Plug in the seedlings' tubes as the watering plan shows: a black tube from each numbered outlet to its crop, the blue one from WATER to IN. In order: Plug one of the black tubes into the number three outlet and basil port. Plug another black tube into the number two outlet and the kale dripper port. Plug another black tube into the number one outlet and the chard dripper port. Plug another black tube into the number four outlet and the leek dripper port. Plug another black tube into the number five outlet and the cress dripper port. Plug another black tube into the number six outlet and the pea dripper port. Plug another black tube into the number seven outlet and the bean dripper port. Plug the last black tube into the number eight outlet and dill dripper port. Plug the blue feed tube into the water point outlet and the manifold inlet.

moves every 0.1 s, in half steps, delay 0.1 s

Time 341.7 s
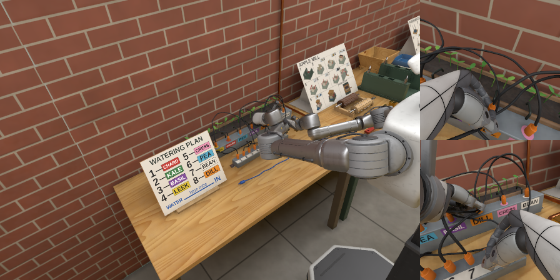C537 R571741562430571497501505600000t519543621i519558623m507546575r489544566e693704524 L556730589534569564590494458002t518462622i519437624m507451567r489453560e543677461

Rt500503501i500497501 Lt503477490
Rt501506498i501494497m500501499r500501500 Lt503477490
Rt502515493i503486491m500500497r500501497 Lt503477490
Rt503523488i505478485m500500496 L500498497500500500500t503477490
Rt503523488i505478485m500500496r500500497 Lt503477490
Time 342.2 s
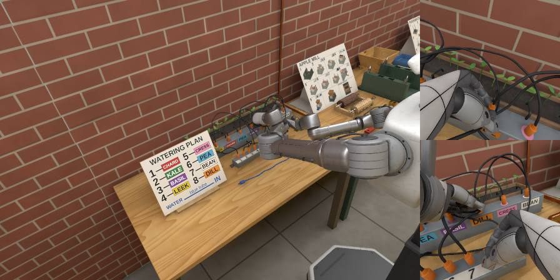C537 R571741562430571497501505600000t519545622i520556623m507547578r489544569e693704524 L556730589534569564590494458002t518462622i519437624m507451567r489453560e543677461

Rt504520489i505480486m500500497r500500497 Lt503477489
Ri505481486m500500497r500500497 Lt503477489
Rt504519489m500500497r500501497 Lt503477489
Rt503513493i504487491m500500497r500501497 L500502497t503477490
